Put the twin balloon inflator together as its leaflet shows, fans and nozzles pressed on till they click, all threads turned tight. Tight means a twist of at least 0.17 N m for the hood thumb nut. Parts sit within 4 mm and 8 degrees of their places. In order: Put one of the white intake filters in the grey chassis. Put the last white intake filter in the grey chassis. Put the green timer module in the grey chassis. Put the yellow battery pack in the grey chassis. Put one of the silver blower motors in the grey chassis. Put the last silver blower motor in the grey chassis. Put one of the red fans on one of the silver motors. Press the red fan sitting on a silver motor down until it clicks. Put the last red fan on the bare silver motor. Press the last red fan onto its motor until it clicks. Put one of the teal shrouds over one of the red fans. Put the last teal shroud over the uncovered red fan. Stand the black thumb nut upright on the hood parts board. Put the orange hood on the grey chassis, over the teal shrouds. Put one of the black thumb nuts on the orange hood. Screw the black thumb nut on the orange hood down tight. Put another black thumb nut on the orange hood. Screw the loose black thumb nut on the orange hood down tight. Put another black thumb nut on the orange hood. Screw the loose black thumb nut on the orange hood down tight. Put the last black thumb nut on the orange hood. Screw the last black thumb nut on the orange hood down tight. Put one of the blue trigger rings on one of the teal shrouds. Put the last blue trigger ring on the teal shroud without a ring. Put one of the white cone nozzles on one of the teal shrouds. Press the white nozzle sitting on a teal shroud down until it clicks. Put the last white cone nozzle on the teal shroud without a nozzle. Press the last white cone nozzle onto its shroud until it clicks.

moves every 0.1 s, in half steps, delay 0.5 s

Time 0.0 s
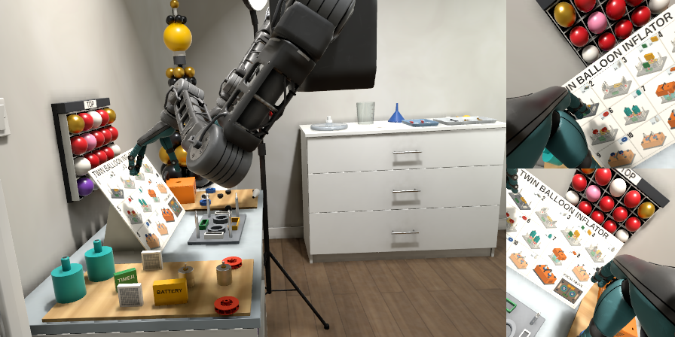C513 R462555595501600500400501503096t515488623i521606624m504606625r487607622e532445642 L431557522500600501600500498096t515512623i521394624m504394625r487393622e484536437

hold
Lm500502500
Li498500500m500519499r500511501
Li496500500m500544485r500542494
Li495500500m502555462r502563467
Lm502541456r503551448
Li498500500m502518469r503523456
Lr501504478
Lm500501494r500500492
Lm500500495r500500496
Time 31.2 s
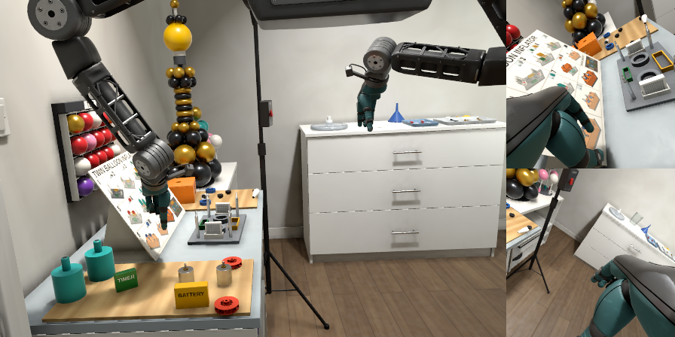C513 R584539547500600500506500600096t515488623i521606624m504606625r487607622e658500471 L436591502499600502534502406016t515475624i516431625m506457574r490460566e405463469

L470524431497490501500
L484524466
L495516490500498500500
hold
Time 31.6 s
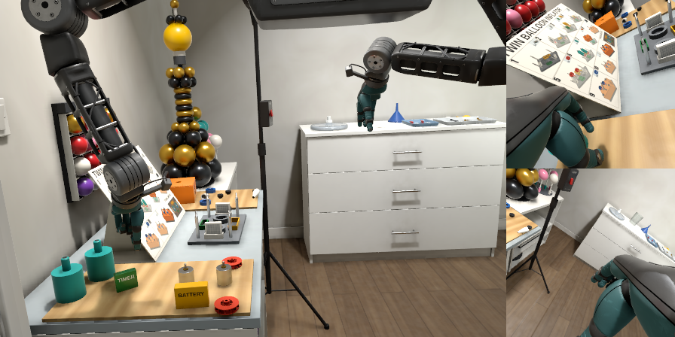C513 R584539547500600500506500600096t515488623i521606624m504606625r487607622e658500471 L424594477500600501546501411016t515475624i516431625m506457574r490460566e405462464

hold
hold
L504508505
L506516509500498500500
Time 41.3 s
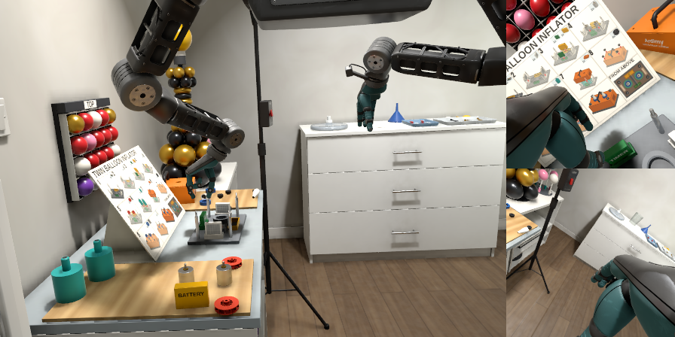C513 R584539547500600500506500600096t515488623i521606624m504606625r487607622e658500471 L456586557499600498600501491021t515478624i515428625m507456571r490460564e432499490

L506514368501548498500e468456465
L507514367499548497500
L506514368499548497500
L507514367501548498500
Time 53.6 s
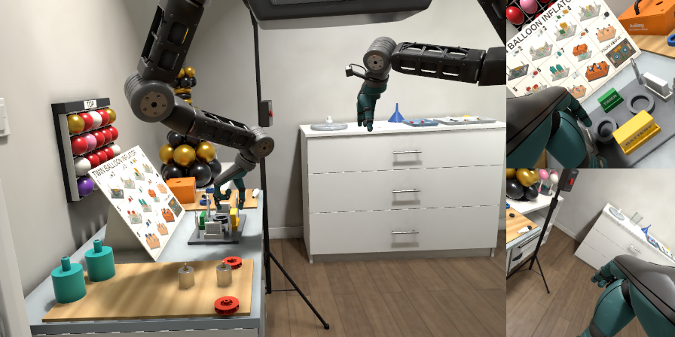C513 R584539547500600500506500600096t515488623i521606624m504606625r487607622e658500471 L479593539502600500599498484032t515486625i515420626m506457573r490459565e440506483

L482506372499520502500e475472458
L479506377500518500500e478472460
L468506382500518500500e478470464
L444506398500516500500e471462475
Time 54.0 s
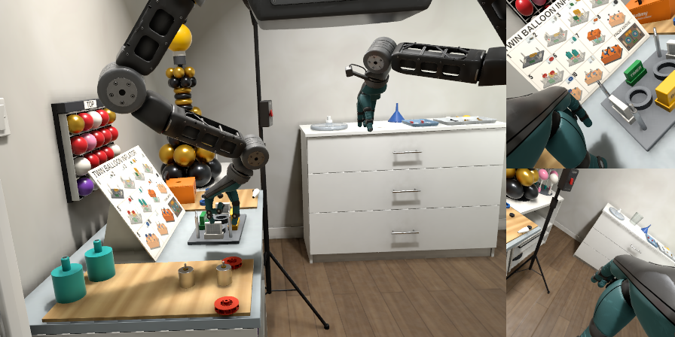C513 R584539547500600500506500600096t515488623i521606624m504606625r487607622e658500471 L476595512501600500596499470032t515486625i515420626m507457574r490460566e430500470

L428504416500512500500e466456486
L432502443500508500500
L450502463499506502500
L474500481
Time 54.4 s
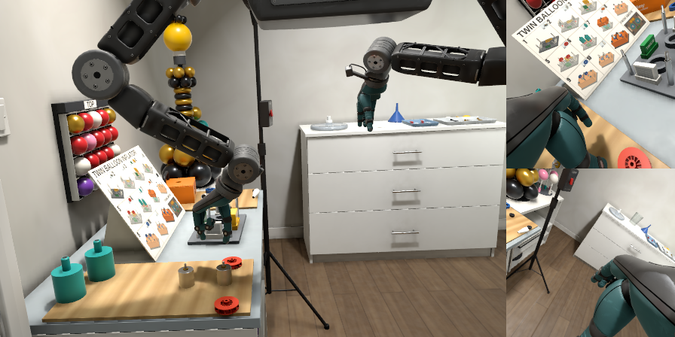C513 R584539547500600500506500600096t515488623i521606624m504606625r487607622e658500471 L472596485501600500590499457032t515486625i515420626m507457574r490460566e424494461

L492500495
hold
hold
hold
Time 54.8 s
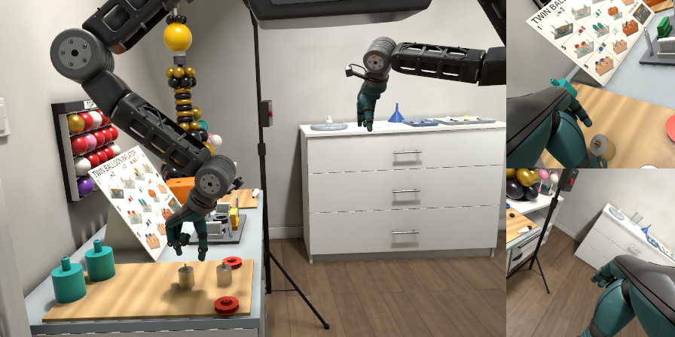C513 R584539547500600500506500600096t515488623i521606624m504606625r487607622e658500471 L459597467501600500586500449032t515486625i515420626m507457574r490460566e418485457

hold
L502512504
L505524508
L509538513
L508544514t500495500i500505500
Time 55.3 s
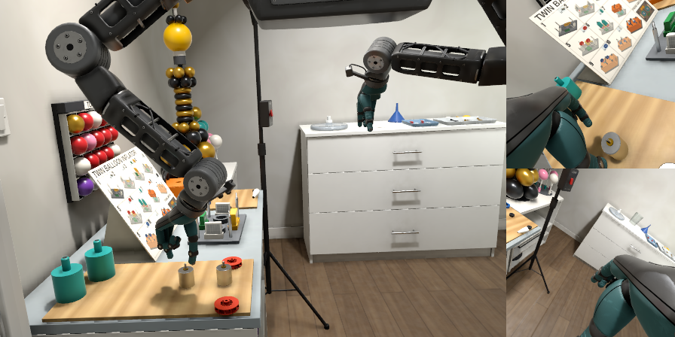C513 R584539547500600500506500600096t515488623i521606624m504606625r487607622e658500471 L456597464500600500585500448032t515486625i515420626m507457574r490460566e417484457

L507538512
L505526508t500495500i500505500
L501514506t500495500i500505500
L501506503t500495500i500505500
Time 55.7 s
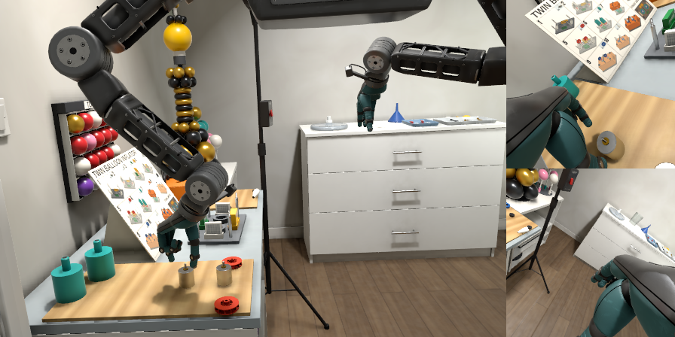C513 R584539547500600500506500600096t515488623i521606624m504606625r487607622e658500471 L456601465500600500585500448032t515486625i515420626m507457574r490460566e418485457

Lt500495500i500505500
Lt500494500i500505500
Lt500498499i500502499
Lt500492498i500508498m500500499r500500499
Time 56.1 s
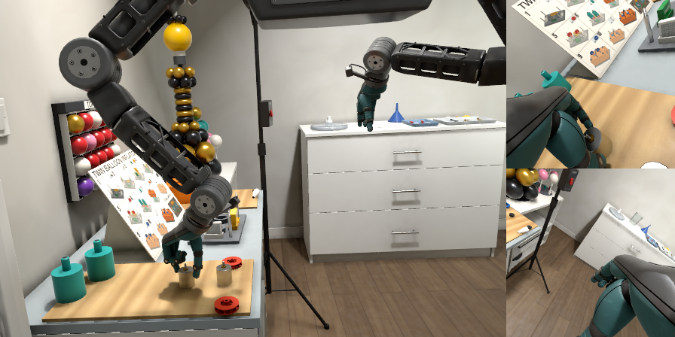C513 R584539547500600500506500600096t515488623i521606624m504606625r487607622e658500471 L458608467500600500585500448025t515481625i516425626m507457574r490460566e422490456

Lt501486496i502514496m500500497r500500497
Lt501482495i502517495
Lm500500497r500500497
Li502517496m500500497r500500497
L499498502m500500497
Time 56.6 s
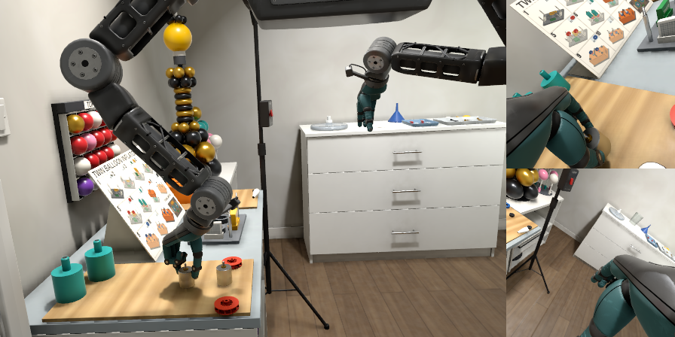C513 R584539547500600500506500600096t515488623i521606624m504606625r487607622e658500471 L458608468500600500585500448019t515477625i515429626m507457574r490460566e422491456

L501488510501500498500m500500497r500499497
L503478525501498498500
L506470561498494496500m500500497r500499497e482484529
L511464595497492493500e479484541
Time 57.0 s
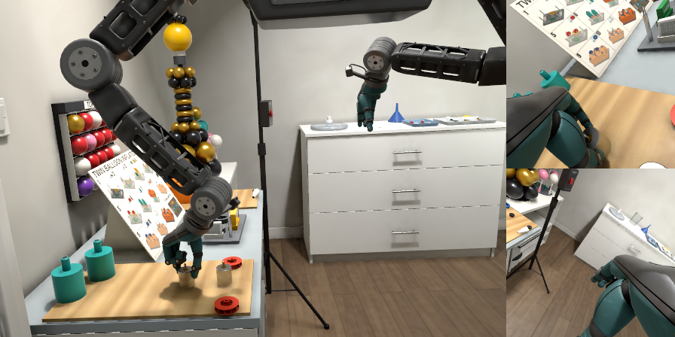C513 R584539547500600500506500600096t515488623i521606624m504606625r487607622e658500471 L457608468500600500585500448017t515475624i515431625m507457571r490460563e423491456

L513462617497490493500m500500497r500499498e482486543
L513466622495488492500e489490543
L516468624495488492500e494494543
L515468626495488492500m500499498r500499499e499500542
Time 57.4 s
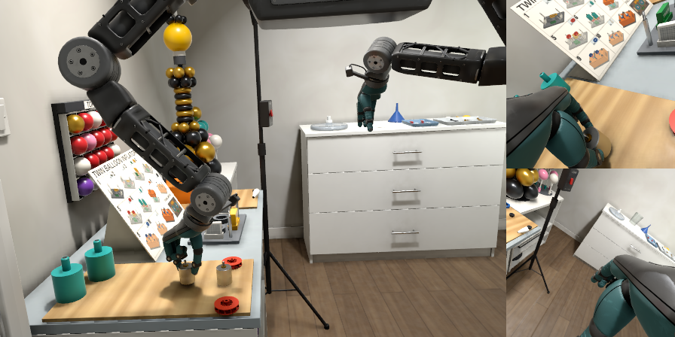C513 R584539547500600500506500600096t515488623i521606624m504606625r487607622e658500471 L458606470501600500585500448017t515475624i516430625m507457568r490459559e421490457

L515468626497488493500e504506543
L515468626497490493500e509508546
L515468626495490492500
L513468625495488492500
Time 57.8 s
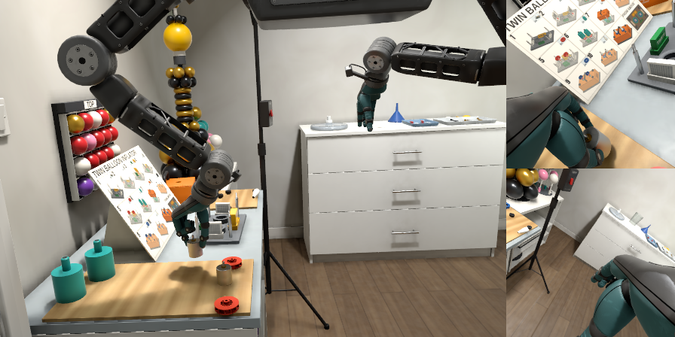C513 R584539547500600500506500600096t515488623i521606624m504606625r487607622e658500471 L460599492506600498589494455017t515475624i516430625m507457564r490458557e417487466

L511478614494490494500
L511494597496492495500
L508528562499494497500
L504554531e534530521
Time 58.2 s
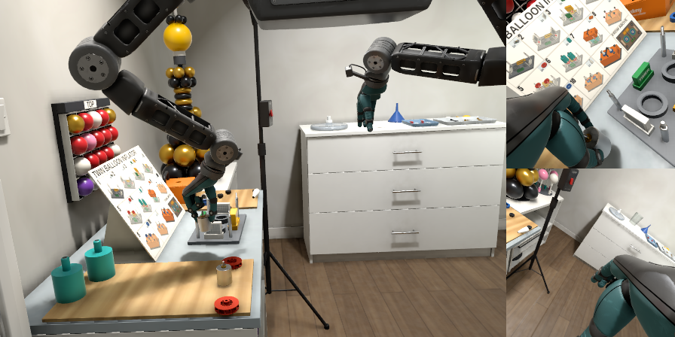C513 R584539547500600500506500600096t515488623i521606624m504606625r487607622e658500471 L464592519511599495592488462017t515475624i516430625m507456563r490457556e418488475

L502558508
L501542503500500500500
L498522499
hold
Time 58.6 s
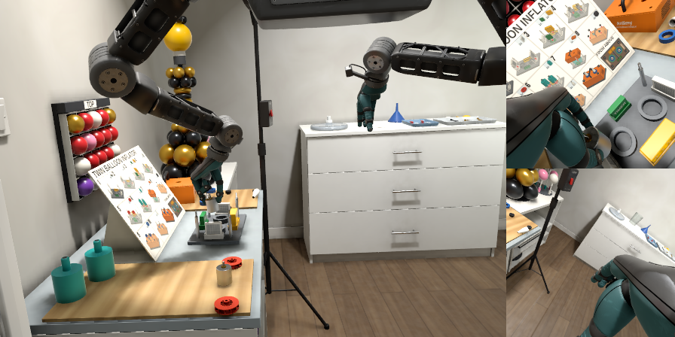C513 R584539547500600500506500600096t515488623i521606624m504606625r487607622e658500471 L467587543517598493594482470017t515475624i516430625m507456563r490457556e423492485

L498500499
hold
hold
L500504500
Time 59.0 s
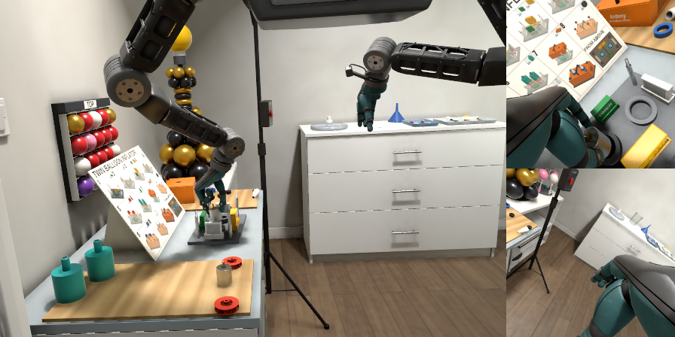C513 R584539547500600500506500600096t515488623i521606624m504606625r487607622e658500471 L468598547517598493594481471017t515475624i516430625m507456563r490457556e430497488

L500508500501498498500
L501510498
L500510500
L499508502
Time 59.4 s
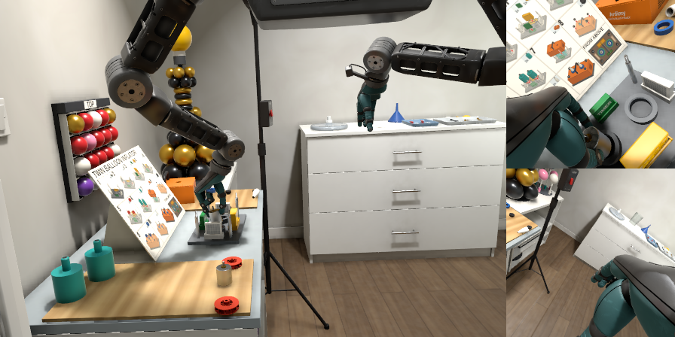C513 R584539547500600500506500600096t515488623i521606624m504606625r487607622e658500471 L467599547517598493594481471017t515475624i516430625m507456563r490457556e430498487

L499506502
L497506501
L497504501501500503500
L497502501501500506500
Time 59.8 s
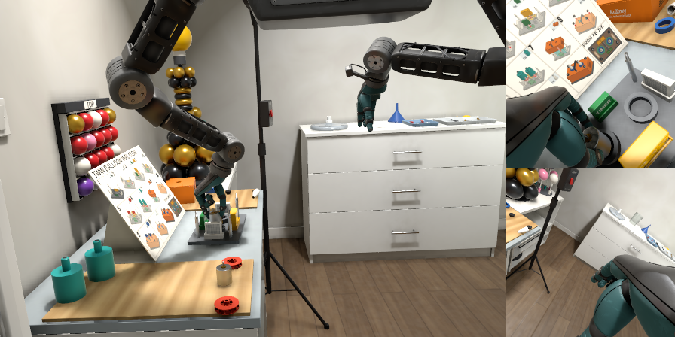C513 R584539547500600500506500600096t515488623i521606624m504606625r487607622e658500471 L467601547518598493594481472017t515475624i516430625m507456563r490457556e431498487

L500502500502500511500
L506504499505500515500
L508504498507500519500
L508502498507500519500
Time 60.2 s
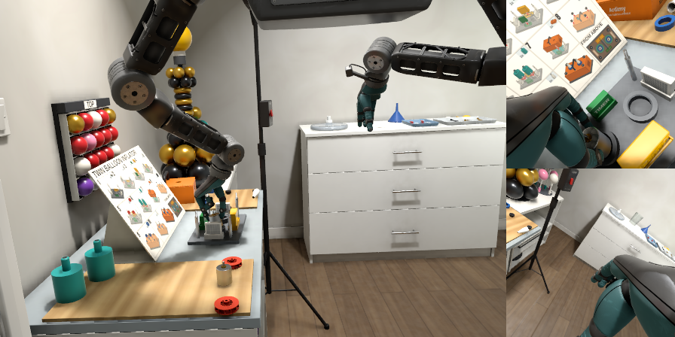C513 R584539547500600500506500600096t515488623i521606624m504606625r487607622e658500471 L467603547518598493594481472017t515475624i516430625m507456563r490457556e432499487

L506504499504500512500t503484496i502518495m500499500
L503506499501500506500
L501508498
L503508499
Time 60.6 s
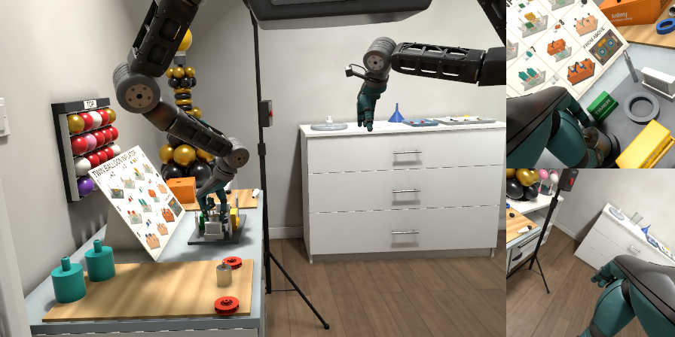C513 R584539547500600500506500600096t515488623i521606624m504606625r487607622e658500471 L467603547509599496595490471017t515475624i516430625m507456563r490457556e434501488

hold
L503506499
hold
hold
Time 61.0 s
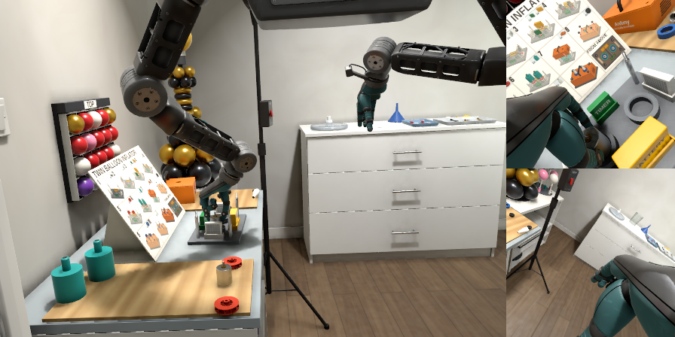C513 R584539547500600500506500600096t515488623i521606624m504606625r487607622e658500471 L468604547501600498596498471018t515475624i515431625m507455562r490457556e438504488

L502510497t502480495i503521494
L502514497t504468489i505531488m500500501r500500501
L502520494t504465486i506535485
L503524492t505464486i507535485
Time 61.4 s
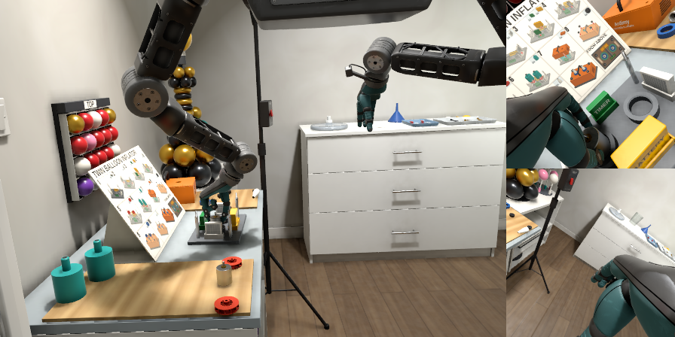C513 R584539547500600500506500600096t515488623i521606624m504606625r487607622e658500471 L468604547501600498596499471018t515475624i515431625m507455562r490457556e438504488

L504524490t504464486
L503520492m500500499r500500499
L503518492
hold
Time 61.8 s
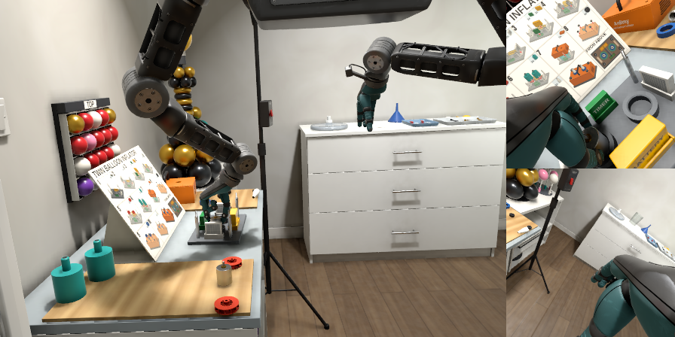C513 R584539547500600500506500600096t515488623i521606624m504606625r487607622e658500471 L468605547501600499596499471017t515475624i514431625m507455563r490457556e439504488

hold
hold
L500504496t501481495i503519495
L501496498500500500500t500500499i500501500
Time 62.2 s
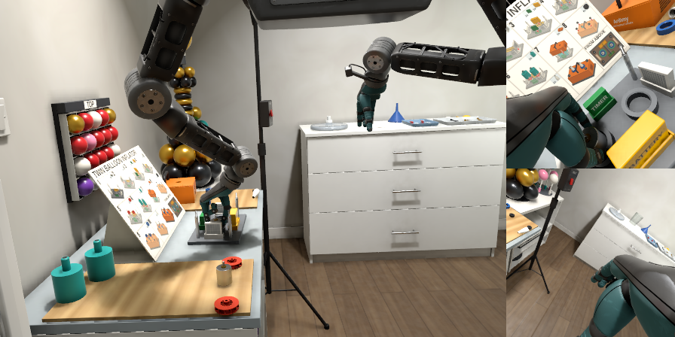C513 R584539547500600500506500600096t515488623i521606624m504606625r487607622e658500471 L468607547501600499596499471017t516475624i515431625m507455563r490457556e440505488

L500496500t500502500i500498500
L500494500t500504500i500496500e494494506
L500482500t500507500i500494500m500501503r500501503
L499466502t500503500i501498500m500501505r500502504
L500442500t500507500i501494500m500500506r500502506
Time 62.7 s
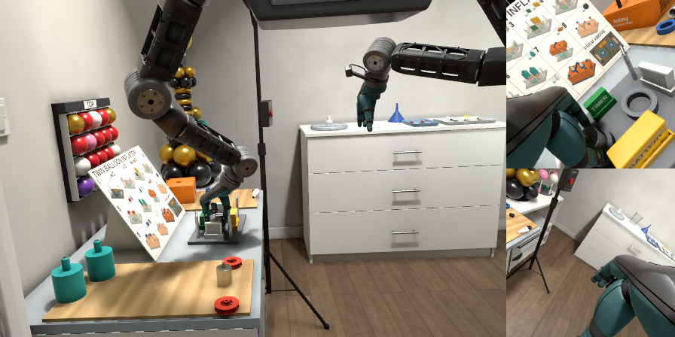C513 R584539547500600500506500600096t515488623i521606624m504606625r487607622e658500471 L468607547501600499596499471017t516475624i514431625m507455562r490457556e440505488

L498422499m500500506r500502506
L499414497i500496500m500500505r500501505
L502420489m500501505r500500504e460466496
L505444463500504500500r500500502
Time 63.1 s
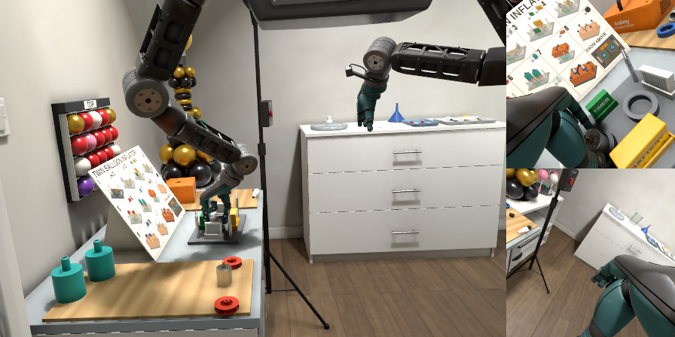C513 R584539547500600500506500600096t515488623i521606624m504606625r487607622e658500471 L468604547501600499596499471025t515481624i514425625m507455564r490458557e439504489

L507472433500506500500
L512502399500508500500
L516518382500510500500
L517526373500512500500e486492455
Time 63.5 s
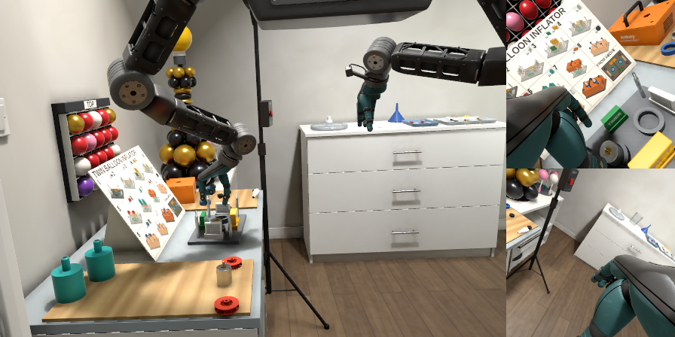C513 R584539547500600500506500600096t515488623i521606624m504606625r487607622e658500471 L468588546501600499596499471033t515486624i515421625m507456571r490460564e431499487

L517526373500512500500e490494460
L516526375500512500500
L516526375500512500500
L517526373500512500500
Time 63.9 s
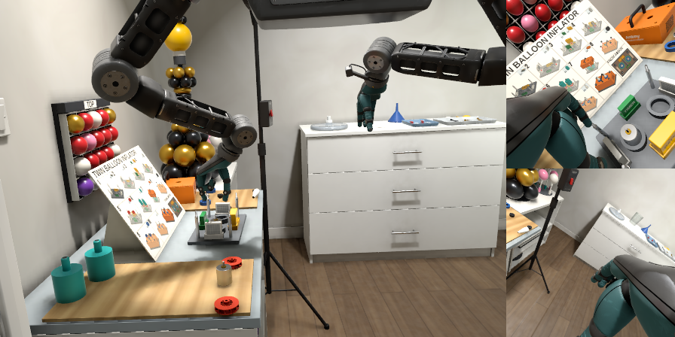C513 R584539547500600500506500600096t515488623i521606624m504606625r487607622e658500471 L470584530501600500594499467033t515486624i515421625m507456574r490460566e425494481

L516526375500512500500e510508459
L515526377500512500500e513510461
L515524384500510500500e518510461
L511518408500508500500
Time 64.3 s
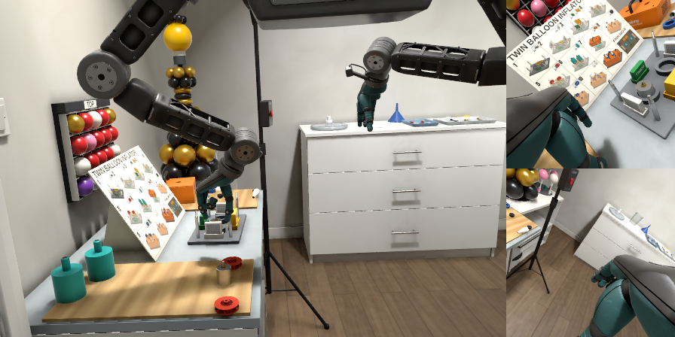C513 R584539547500600500506500600096t515488623i521606624m504606625r487607622e658500471 L473589503501600500591499458033t515486624i515421625m507456574r490460566e423493472

L508512439500506500500
L502506471
hold
hold
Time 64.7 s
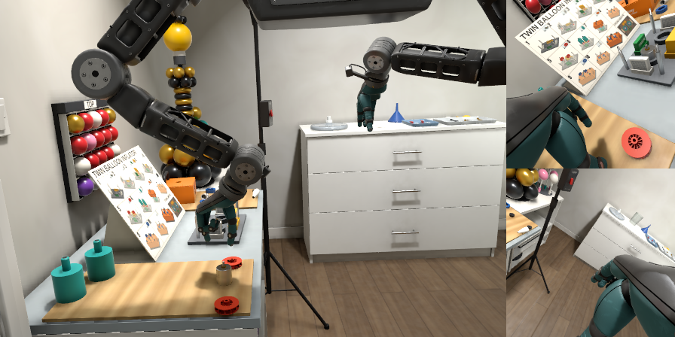C513 R584539547500600500506500600096t515488623i521606624m504606625r487607622e658500471 L477595477500600500587500450033t515486624i515421625m507456574r490460566e425495462

hold
hold
L502512504
L503526507
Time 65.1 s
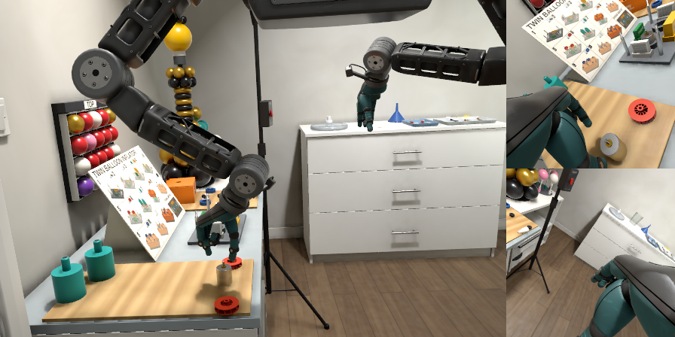C513 R584539547500600500506500600096t515488623i521606624m504606625r487607622e658500471 L478597465500600500585500447033t515486624i515421625m507456574r490460566e427496457

L505538510
L505544510499500502500t500495500i500505500
L505540510
L505528508t500495500i500505500
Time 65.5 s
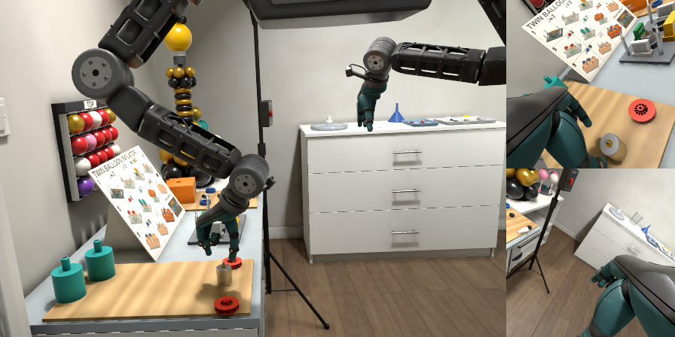C513 R584539547500600500506500600096t515488623i521606624m504606625r487607622e658500471 L478597465500600500585500448033t515486624i515421625m507456574r490460566e427496457

L502514504t500496500i500505500
Lt500496500i500505500
L500500500i500505500
Lt500496500i500505500
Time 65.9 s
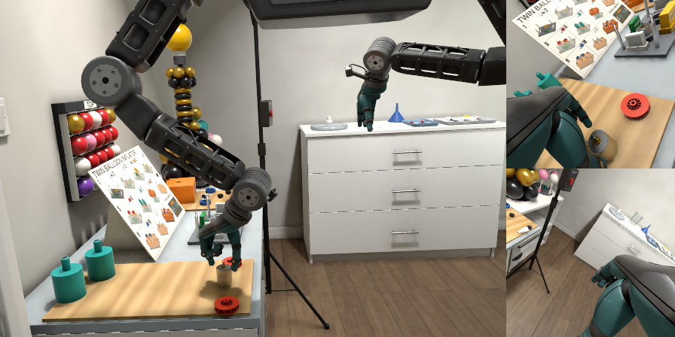C513 R584539547500600500506500600096t515488623i521606624m504606625r487607622e658500471 L479606467500600500585500448029t515484624i515423625m507456574r490460566e431500457

Li500499500
Li500503499
Lt500492498i501510497m500500498r500500498
Lt500486497i502517496m500500497r500500497
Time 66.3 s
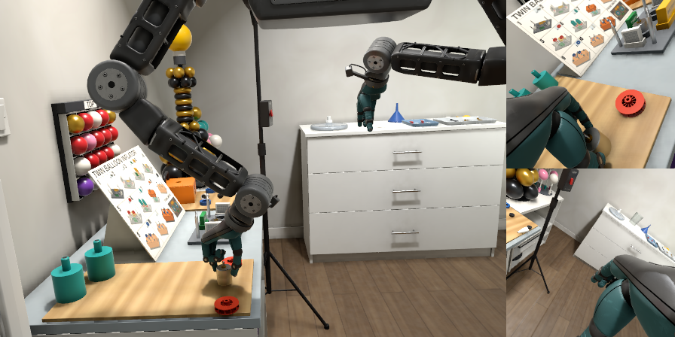C513 R584539547500600500506500600096t515488623i521606624m504606625r487607622e658500471 L480608468500600500585500448021t516479624i515429625m507456574r490460566e434501457

Lt501484496i503517496m500500497
Lt501483496i502516496m500500497r500500497
L500498500i502516496m500500497r500500497
L500484500m500500497
L499468502m500500497r500499497e481488507
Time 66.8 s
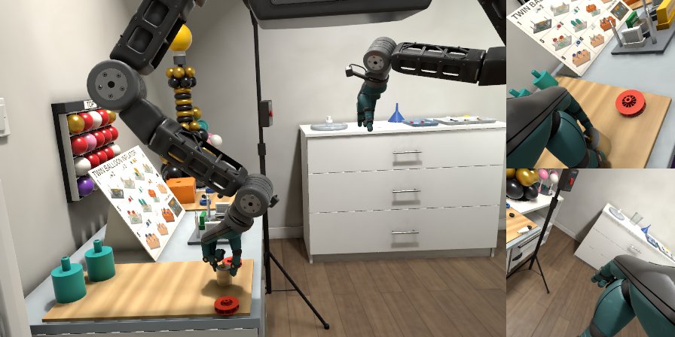C513 R584539547500600500506500600096t515488623i521606624m504606625r487607622e658500471 L480608468500600500585500448019t516477624i515431625m507456573r490460565e434501457

L496450517501496498500e473482513
L494440539501492498500m500500497r500499497
L492446573499484497500
L489460602500478496500
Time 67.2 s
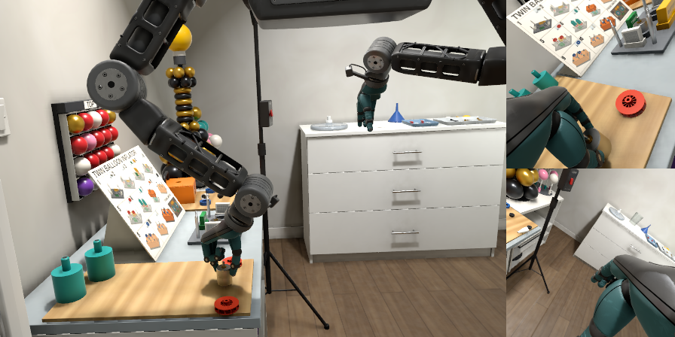C513 R584539547500600500506500600096t515488623i521606624m504606625r487607622e658500471 L480608468500600500585500448018t515477624i516432625m507456569r490460561e434501457

L488468620502474494500t502483496m500499498r500499499e483488541
L486470622500474493500e485490545
L486470622499474494500e491494544
L485470621499474494500e498498541
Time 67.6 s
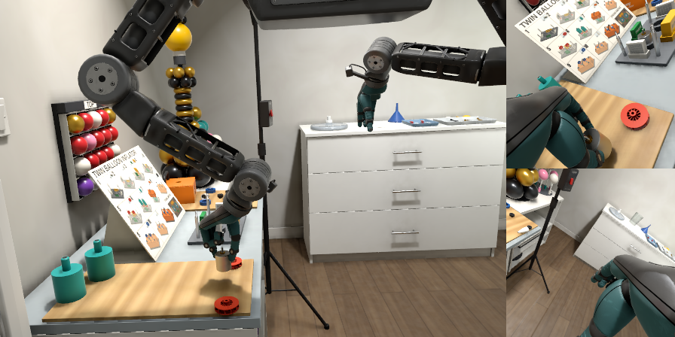C513 R584539547500600500506500600096t515488623i521606624m504606625r487607622e658500471 L479599472501600500587500450018t515477624i516432625m507456566r490459558e428498459

L486468622499474494500e502500542
L486468622499474494500e508504543
L486470622499474494500e513508546
L486470622499472494500e517510548
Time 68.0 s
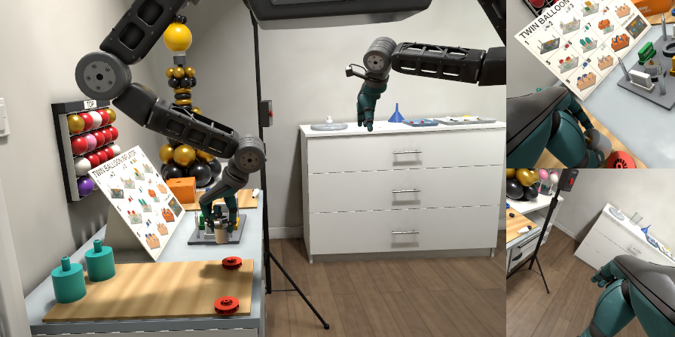C513 R584539547500600500506500600096t515488623i521606624m504606625r487607622e658500471 L477591495505600500594496466018t516477624i516432625m507455563r490458556e424494467

L486470622499474494500
L486470622499474494500
L486470622497474493500
L484472618497474493500e537508564
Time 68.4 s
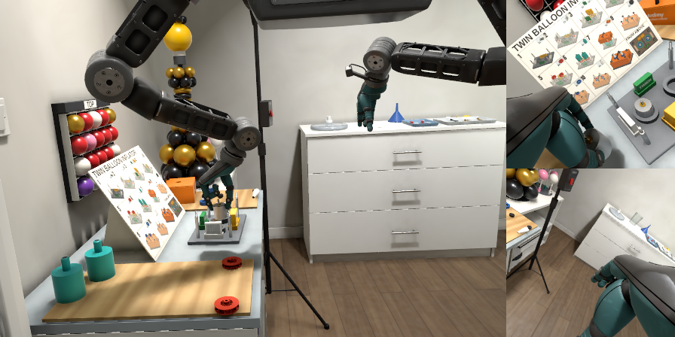C513 R584539547500600500506500600096t515488623i521606624m504606625r487607622e658500471 L474584521509600501598491485018t516477624i516432625m507455563r490458556e424495476

L487490598499478494500e538506560
L492516573499484497500
L497550538499492497500
L500574514
